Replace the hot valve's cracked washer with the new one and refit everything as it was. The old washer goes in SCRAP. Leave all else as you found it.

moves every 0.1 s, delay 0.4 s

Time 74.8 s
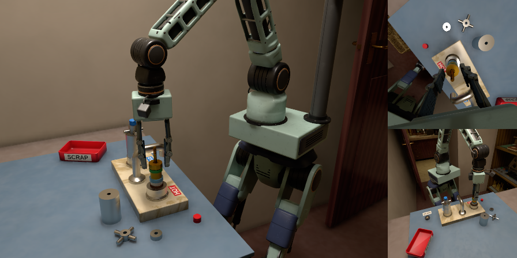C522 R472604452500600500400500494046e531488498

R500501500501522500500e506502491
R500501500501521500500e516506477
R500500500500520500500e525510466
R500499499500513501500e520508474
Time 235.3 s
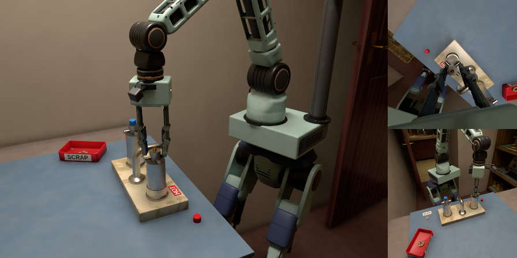C522 R473595452500600500400500505039e532486503

R535515476500495500500
R534525478500495499500e499502492
R530531480500495499500
R524537483500495500500
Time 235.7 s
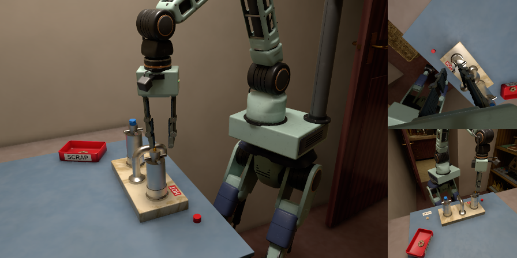C522 R479588447499600500400499500035e536485505

R521541486500494500500
R516544490499494500500
R510544493499495500500
R506539497500495500500
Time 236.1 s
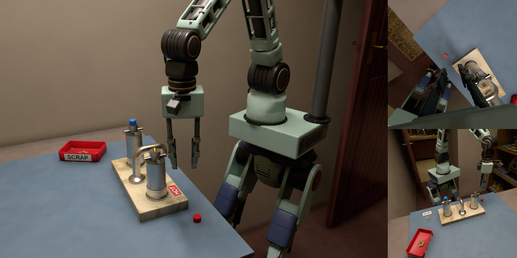C522 R494600438500600500400500492035e537486501

R503530499500495500500
R501515500499497500500
hold
hold
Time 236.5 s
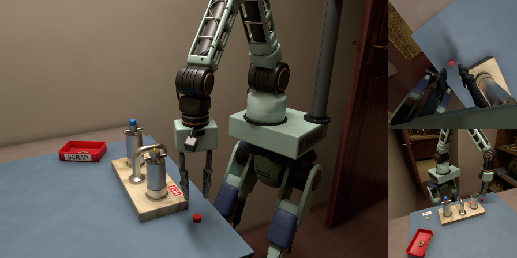C522 R500619434500600501401500484035e533490492

hold
R500511500
R500521500
R500522500
